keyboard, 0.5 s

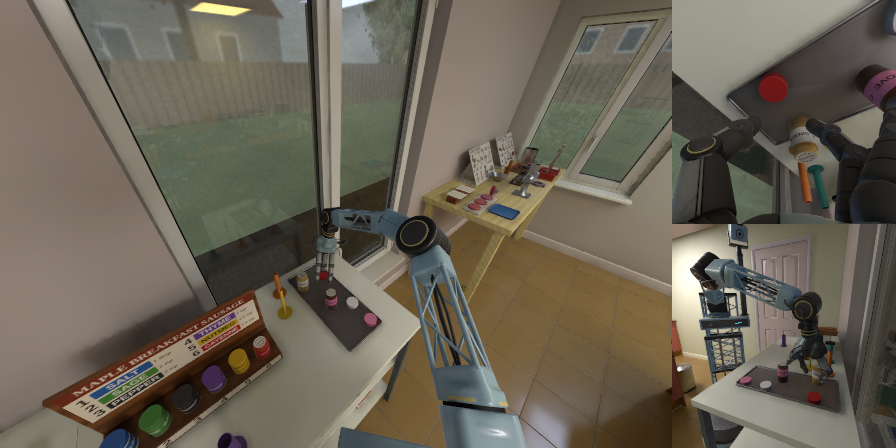R -76 812 815, -22 97 -7, 13 -4 -99, 60, tips 0 -42 176, 30 125 157, 0 41 178, -30 124 157. Base. Camera 928, 0 57 82, 100 0 0

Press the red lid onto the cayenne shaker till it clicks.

> d6 f47 w13 x1 ring 0 0 -1
